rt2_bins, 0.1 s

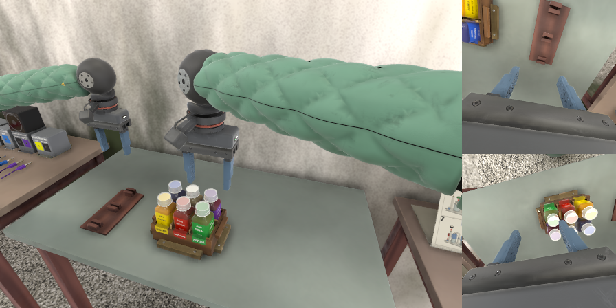R 511 -293 257, 0 0 -100, 0 100 0, 70. L 632 52 207, 0 0 -100, 0 100 0, 70. Camera 135 -451 556, 83 24 -50, 29 -96 2

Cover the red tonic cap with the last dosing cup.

1 128 128 128 128 128 128 93 128 128 128 128 128 128 94
